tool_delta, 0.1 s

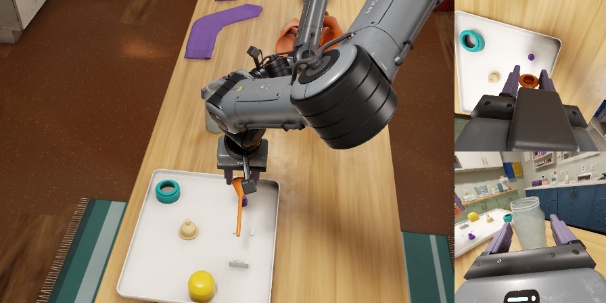R -24 862 1060, -79 0 -61, -61 0 79, 78. L 34 828 770, 2 96 27, 100 0 -8, 41. Camera 947, 0 70 71, 100 0 0

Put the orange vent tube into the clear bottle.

R500499507500500500500 L536493479501518496498
